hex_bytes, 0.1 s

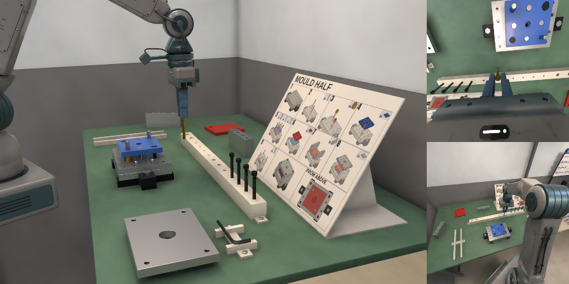R -86 229 1039, 1 100 0, -32 0 95, 13. Base. Camera 1263, -1 29 96, 100 3 0

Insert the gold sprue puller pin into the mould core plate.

8EA8C67EB800800800FFF800800800
